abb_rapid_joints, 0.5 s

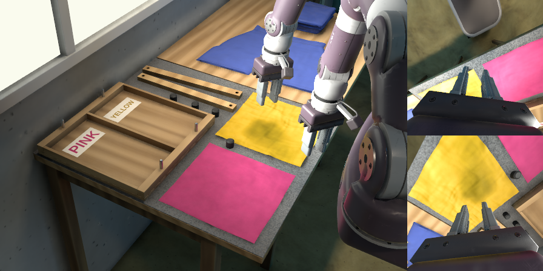R joints 16 47 15 100 9 17 11, 445 -286 95, 3 3 -100, 58 82 5, 31. L joints -61 44 24 90 -7 23 32, 264 -158 93, 3 4 -100, 58 81 5, 31. Torso joints 772. Base. Camera 67 756 849, 37 -68 -63, -87 -50 2
T_ROB_R: MoveAbsJ [15.7,47.4,14.6,100.1,8.5,16.8,11.4], vmax, fine, tool0;
T_ROB_R: g_MoveTo 31.2;
T_ROB_L: MoveAbsJ [-61.3,44.3,24.1,89.5,-6.6,23.2,31.7], vmax, fine, tool0;
T_ROB_L: g_MoveTo 31.1;
Set_torso [771.5];
Set_base [0.0,0.0,0.0];

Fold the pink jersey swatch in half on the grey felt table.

T_ROB_R: MoveAbsJ [15.7,47.5,14.5,99.9,8.4,16.9,11.6], vmax, fine, tool0;
T_ROB_L: MoveAbsJ [-61.2,44.4,24.1,89.5,-6.6,23.2,31.6], vmax, fine, tool0;
Set_base [-13.3,-59.4,13.0];
